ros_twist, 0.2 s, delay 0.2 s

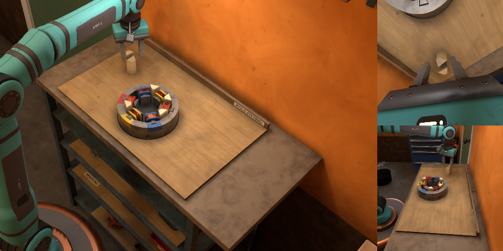R 585 317 112, 0 0 -100, -98 18 0, 50. Camera 119 -855 1197, 34 56 -76, 88 -47 5

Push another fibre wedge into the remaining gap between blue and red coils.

twist: {linear: {x: -0.002, y: 0.002, z: 0.004}, angular: {x: -0.03, y: 0.00, z: 0.00}}
gripper: {position: 0.050}
